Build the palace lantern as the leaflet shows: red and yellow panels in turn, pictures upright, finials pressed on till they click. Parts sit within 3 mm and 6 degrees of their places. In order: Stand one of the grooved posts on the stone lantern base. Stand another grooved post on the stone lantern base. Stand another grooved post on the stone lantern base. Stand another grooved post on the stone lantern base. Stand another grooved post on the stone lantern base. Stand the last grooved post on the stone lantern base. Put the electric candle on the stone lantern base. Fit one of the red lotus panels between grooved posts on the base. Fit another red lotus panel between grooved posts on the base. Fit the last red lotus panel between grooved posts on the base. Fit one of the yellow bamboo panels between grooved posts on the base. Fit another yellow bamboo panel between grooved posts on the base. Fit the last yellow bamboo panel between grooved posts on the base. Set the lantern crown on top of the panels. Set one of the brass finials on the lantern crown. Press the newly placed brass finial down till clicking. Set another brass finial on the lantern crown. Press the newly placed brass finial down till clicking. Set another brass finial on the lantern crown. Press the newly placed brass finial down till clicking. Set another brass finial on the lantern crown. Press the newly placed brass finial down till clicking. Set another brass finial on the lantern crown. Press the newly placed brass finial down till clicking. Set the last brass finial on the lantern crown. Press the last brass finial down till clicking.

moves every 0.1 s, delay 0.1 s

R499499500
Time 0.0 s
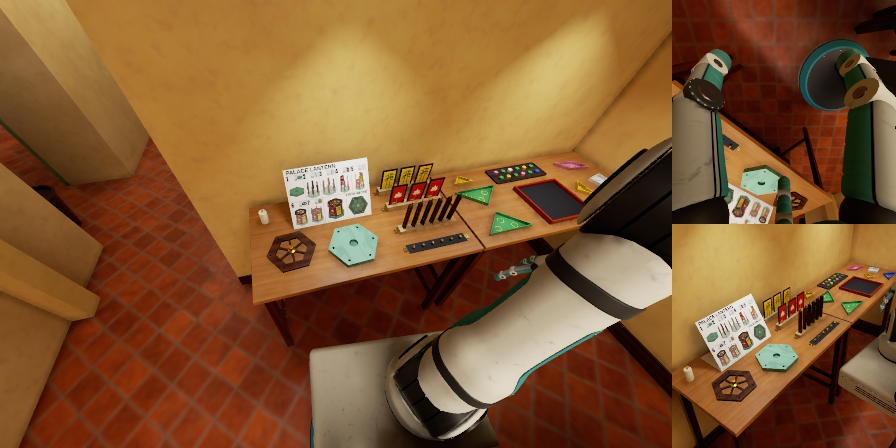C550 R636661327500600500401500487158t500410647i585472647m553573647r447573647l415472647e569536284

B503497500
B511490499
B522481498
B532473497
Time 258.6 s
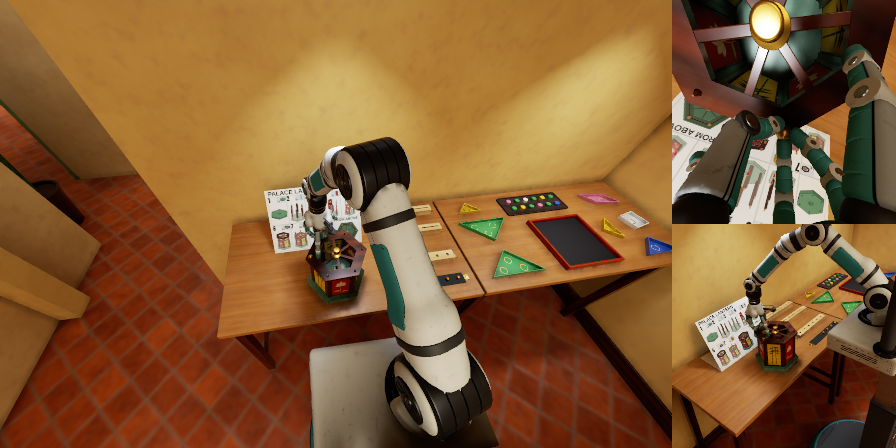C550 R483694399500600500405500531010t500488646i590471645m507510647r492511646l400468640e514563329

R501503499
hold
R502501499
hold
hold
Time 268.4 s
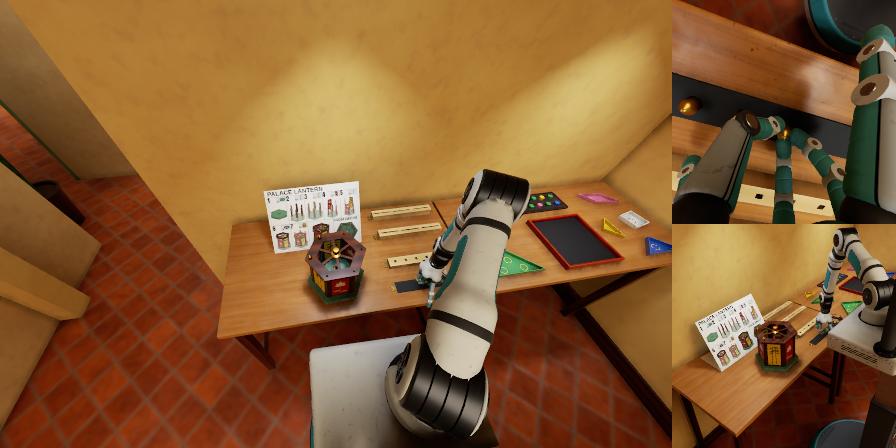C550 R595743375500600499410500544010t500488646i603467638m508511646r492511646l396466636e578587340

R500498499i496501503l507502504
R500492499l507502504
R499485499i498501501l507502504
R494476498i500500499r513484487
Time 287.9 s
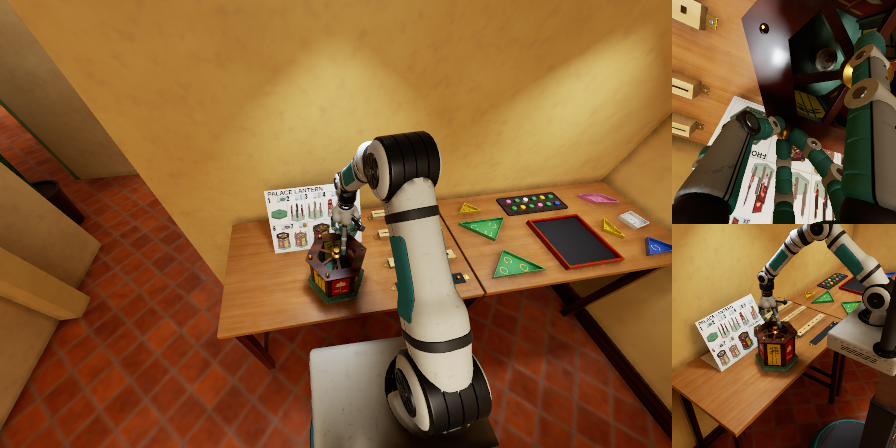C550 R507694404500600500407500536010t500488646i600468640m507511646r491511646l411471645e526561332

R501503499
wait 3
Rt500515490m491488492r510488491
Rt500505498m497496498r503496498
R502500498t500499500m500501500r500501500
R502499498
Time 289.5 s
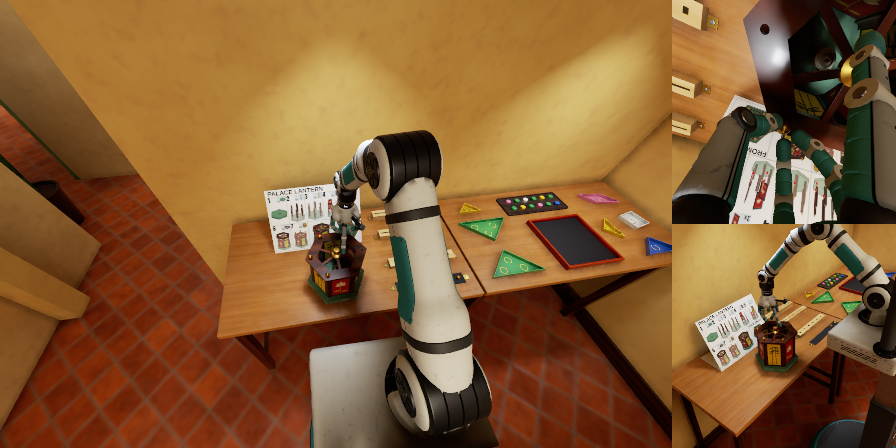C550 R507692404500600500407500536018t500484646i600468640m509514646r489514646l410470645e526560331

Rt500498501i508497493r500500501l487496491
Ri507498494m501500501l488496491
Rt500501501i506498495m500499501l490497492
Rt500505500m498496500r503497500
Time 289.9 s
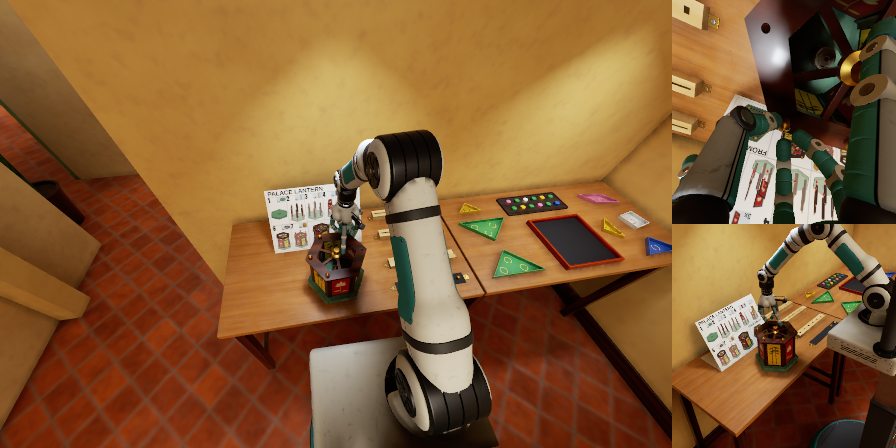C550 R507691404500600500407500536020t500482647i608465634m510514646r489514647l393465634e526560331

R502500499t500506500m497496500r504496500
R502501499t500506500m497495500r504495500
R501501499t500505500m497496500r503495500
R501501499t500506500m497495500r503495500
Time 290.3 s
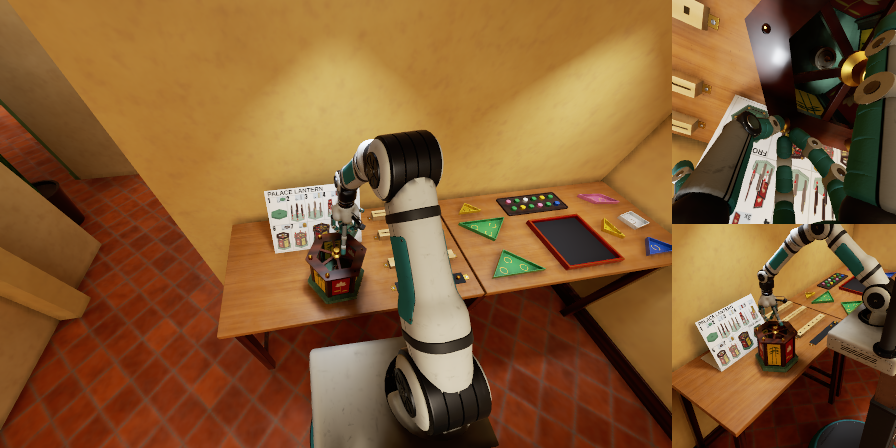C550 R507692404500600500407500536010t500488647i611464631m508511647r492511647l388463630e526560331

R501502498t500506500m496495500r504494500
R501504498t500502498m497497499r502498498
R501506497t500506495i501500499m495495495r505494495l501500501
R502509497i499500500l502501502
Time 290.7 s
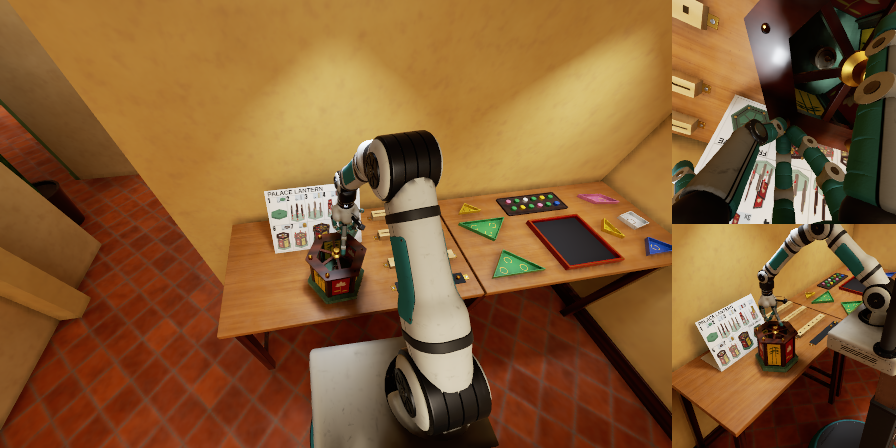C550 R507692404499600500407499536004t500491648i611464631m507508649r493508649l388463630e526560331

R502509497i499500501m496497496r505496496
R502508497l502501502
R502508496
hold
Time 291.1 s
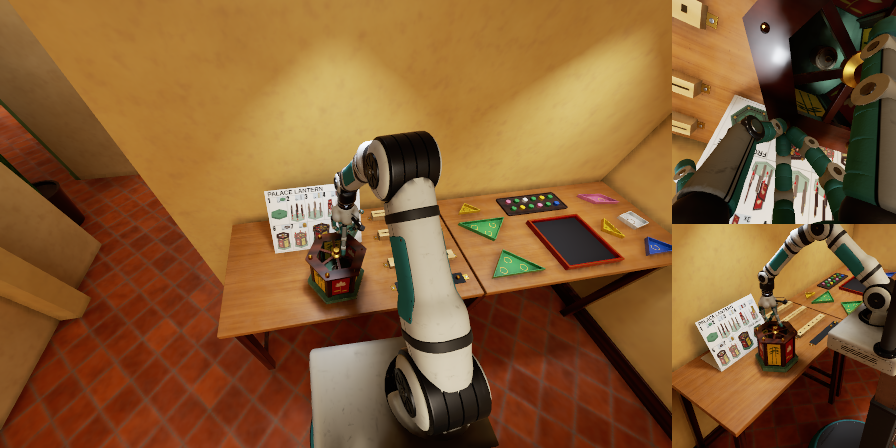C550 R507693405499600501407499536004t500491646i608465633m507508646r493508647l389464631e526561332

hold
R501498497t500504498m497497498r503496498
R502488497t500501499m499499499r501499499
R504473497t500499500m501500500r500501500
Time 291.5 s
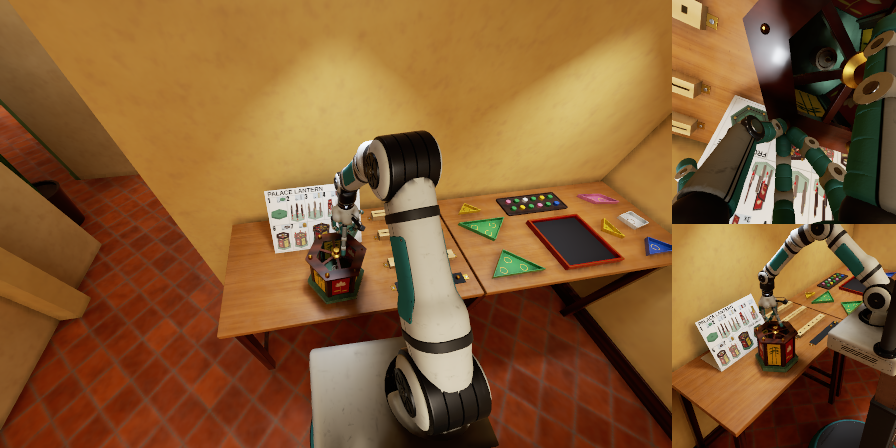C550 R507693404499600500407499536004t500492646i610464632m506508646r493508647l390464632e526560331

R509463496t500495501i501500499m502503501r498503501l499500499
R520469494t500492501i502499498m503506501r497505501l498499498
R531483492t500490501m505508500r495507500
R540502491500501500500t500490500i503499497m505509500r495508499l497499497
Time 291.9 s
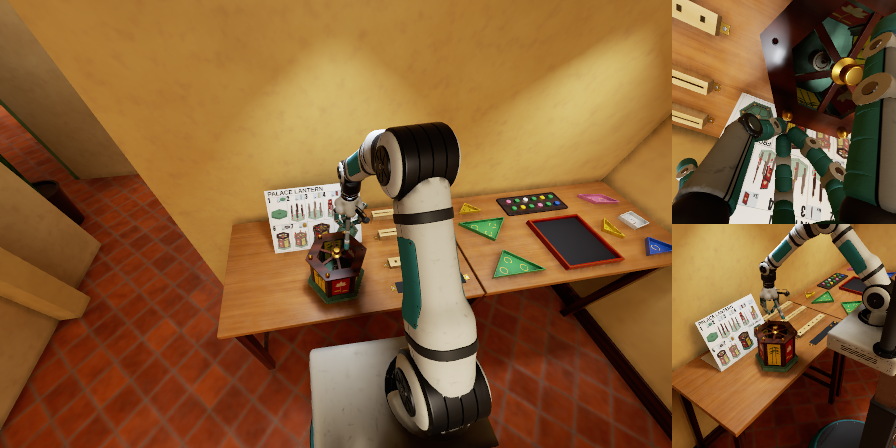C550 R512680403499600500407499536009t500488646i609464632m508510646r492510647l390465632e529553325

R545516491t500493500m504506500r496506500
R547523489500501499500i503499497l497499497
R547524488
R547524488500501500500
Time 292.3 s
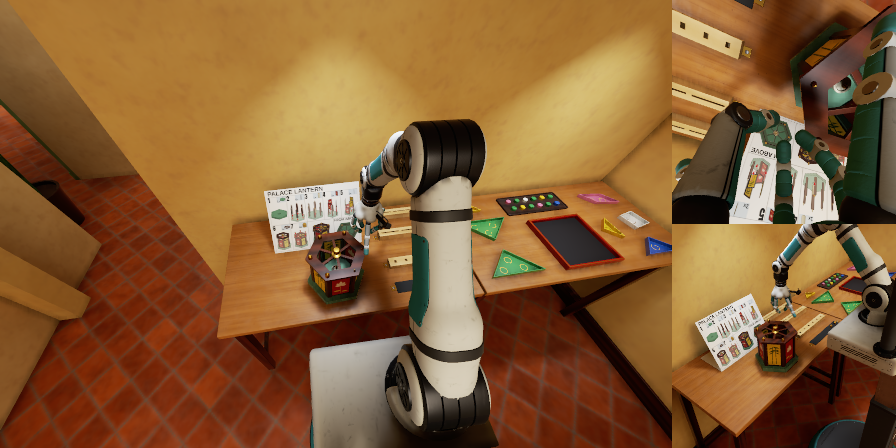C550 R530685399500600500407500538027t500479646i610464632m513517646r487517646l390464632e537552325

R548524489500501500500i503499497
R548525489500501499500
R547524489500502499500
R547524488
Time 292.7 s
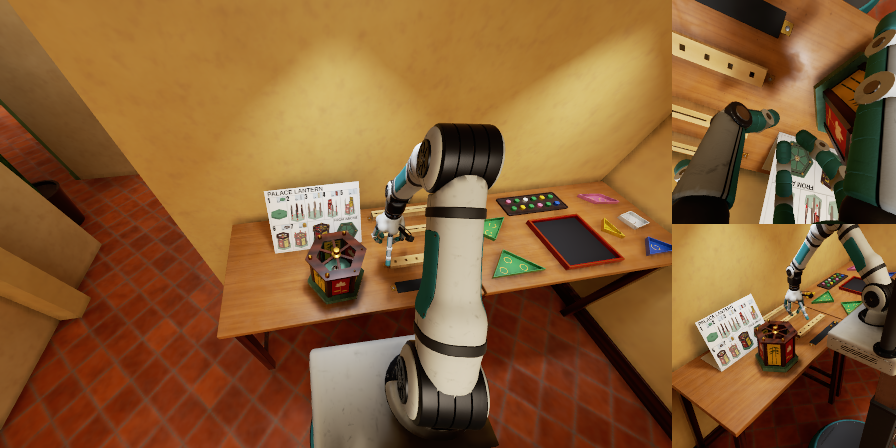C550 R550697394500600500408500539028t500478646i611464631m513518646r487517647l389464631e546556329

R547524488
R547525488500501500500
R547524489
R547524489500502499500
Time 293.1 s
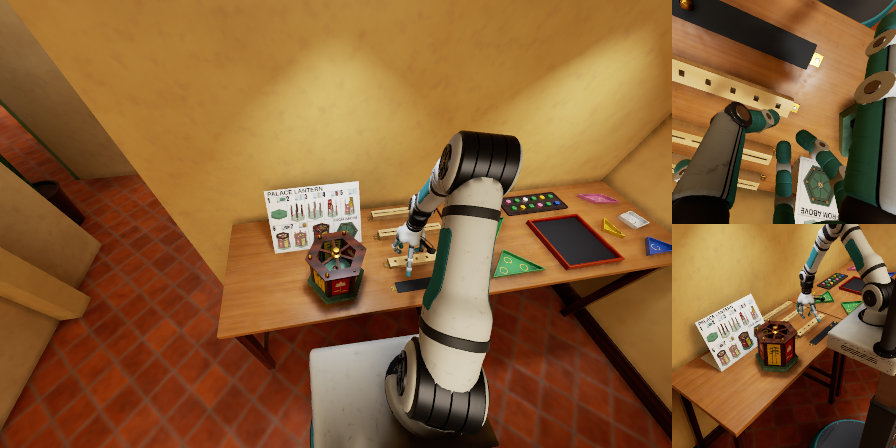C550 R571708390499600500409499540028t500478646i611463630m513518646r487517647l389464631e558562332

R546524489
R546524488501501499500
R546524489501501499500
R546524489
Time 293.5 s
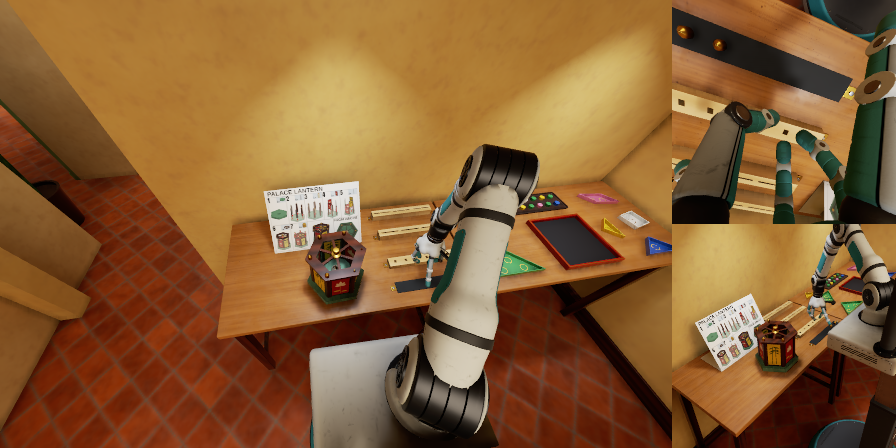C550 R591719385500600500409500542028t500478646i611463630m513518646r487517647l389464631e570570334

R546523489500501499500
R543522489
R538520490500501500500
R529515492
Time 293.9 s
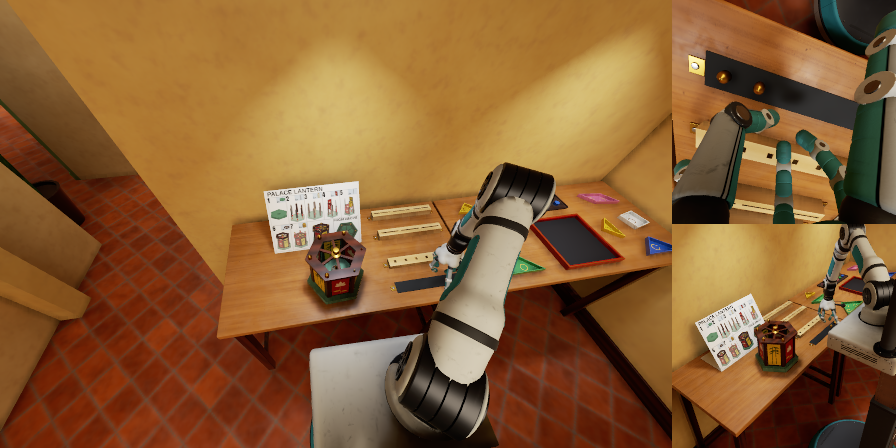C550 R611729381500600500410500543028t500478646i611463630m513518646r487517647l389464631e583580335

R521510494
R511505497
hold
hold
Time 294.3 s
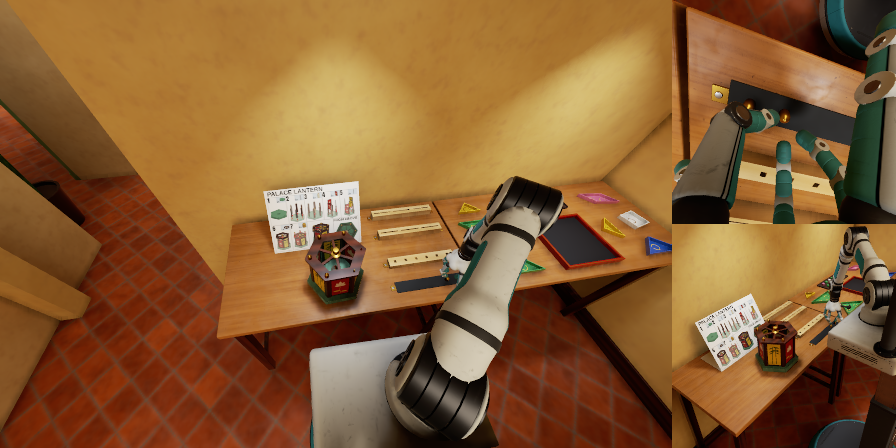C550 R620735379499600500410499544028t500478646i611463630m513518646r487517647l389464631e589586334

hold
hold
hold
R497498499
hold
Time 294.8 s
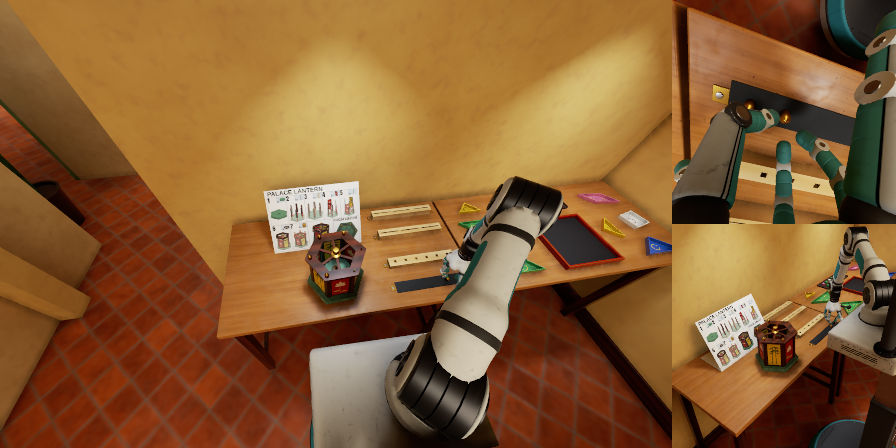C550 R621735379500600500410500544028t500478646i611463630m513518646r487517647l389464631e589586334

hold
hold
R499509499
R499519499
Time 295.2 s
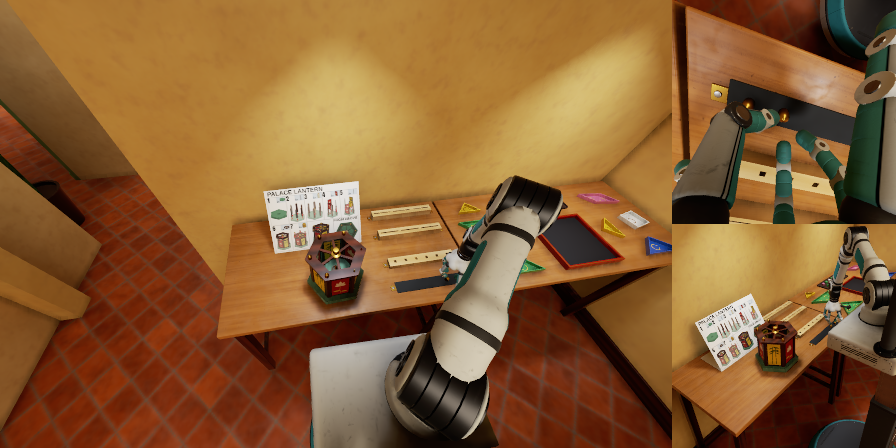C550 R620734379500600500410500544028t500478646i611463630m513518646r487517647l389464631e589586334

R500521499
R500516500
R499509499
hold
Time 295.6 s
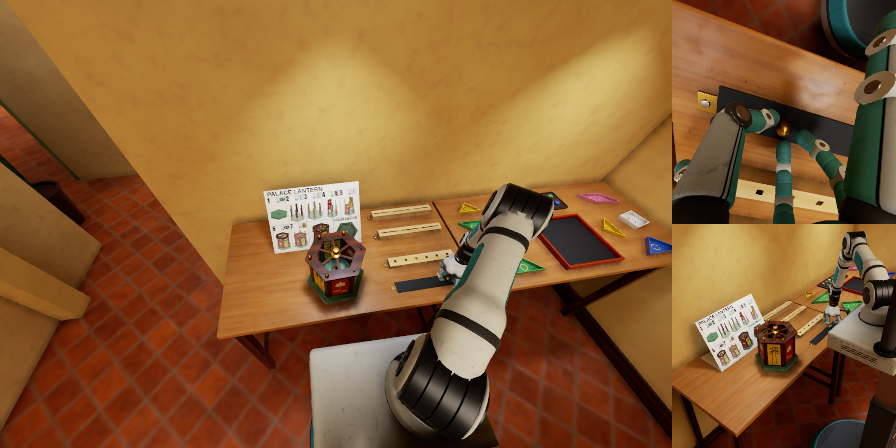C550 R620743379500600500410500544028t500478646i611463630m513518646r487517647l389464631e590593336

hold
hold
Rt500503500i501500499m498498500r502497500
Rt500504500m497496500r503496500
Rt500505500r503496500
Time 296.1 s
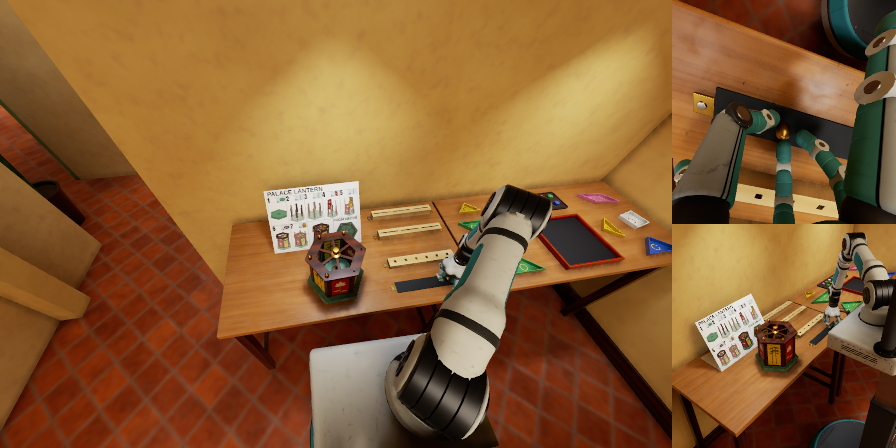C550 R620744379500600500410500544025t500480646i611464631m512517646r488516647l389464631e590593336

Rt500505500m497496500r504496500
Rt500504500m497496500r504496500
Rt500505500m497496500r504495500
Rt500503500m497496500r501499499
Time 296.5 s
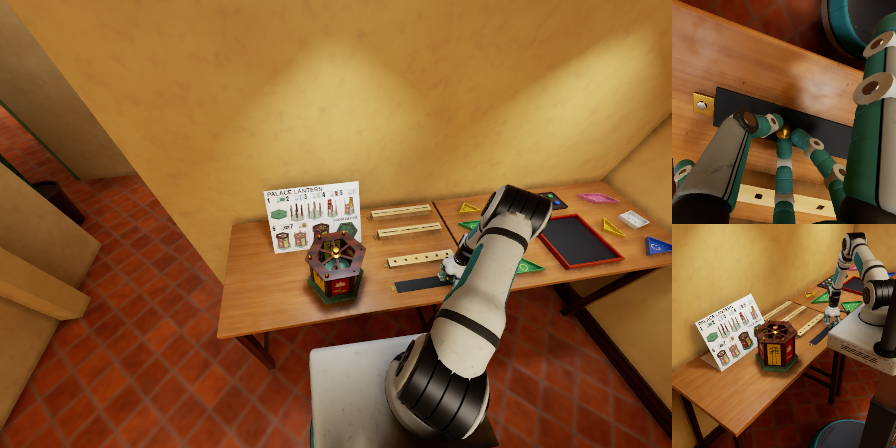C550 R620743379500600500410500544014t500485647i610464632m509513647r491512647l389464631e590593336

Rt500501499m499499499r501497498
Rt500510494i501500499m495493495r506491494l501500500
Rt500518488i498501502m491487489r511485489l503501503
R500499499t500517489i495502504m491488491r510486490l506502505
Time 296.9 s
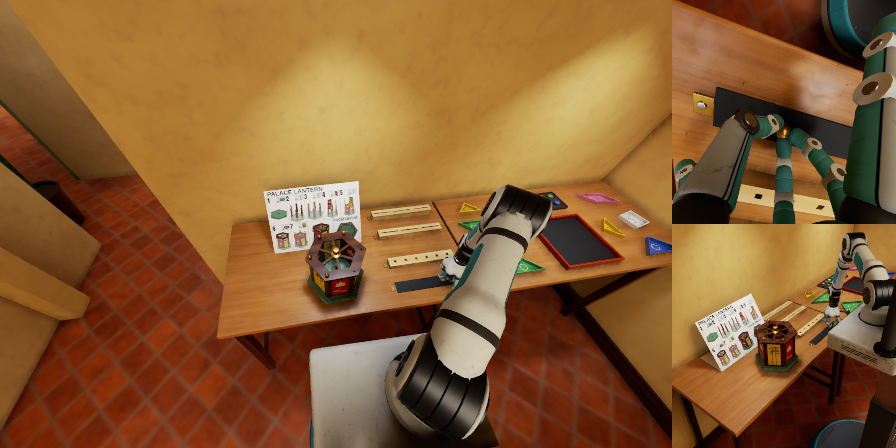C550 R620744379500600500410500544011t500486646i610464632m508511646r492511647l390464632e590593336

Ri494502505l506502505
Rt500516490i494502505l506502504
Ri494502505l505502504
Ri496501503l504501503
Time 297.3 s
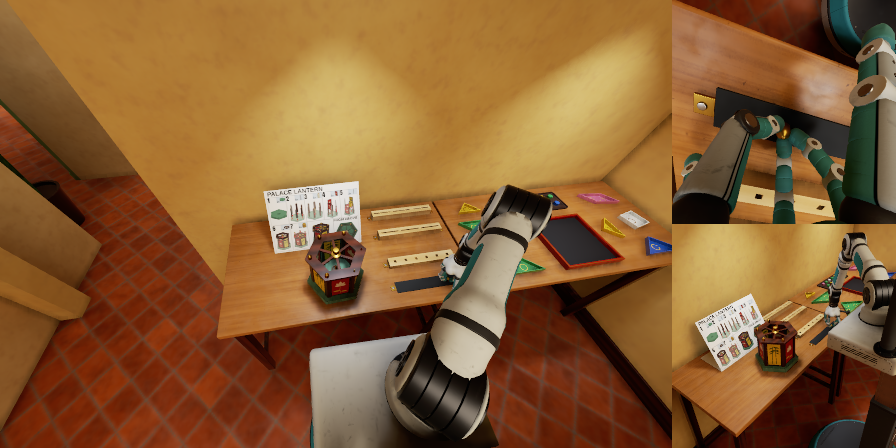C550 R620744379500600500410500544010t500487646i603467638m507511646r492511647l398467638e590593336

Rl505502503
Rl501500501
R499495499l501500500
R499489499r510487491l502501501
